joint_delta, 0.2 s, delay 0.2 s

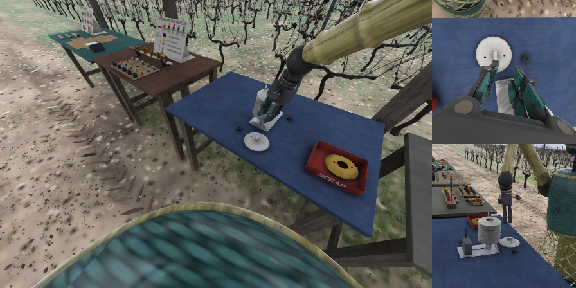R joints 146 9 32 108 -19 -42 73, 675 28 159, 0 21 -98, 60 78 17, 30. Torso joints 512. Base. Camera 121 30 557, 60 26 -76, 40 -92 0

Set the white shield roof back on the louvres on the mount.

R455432487491405496407500 B500500500
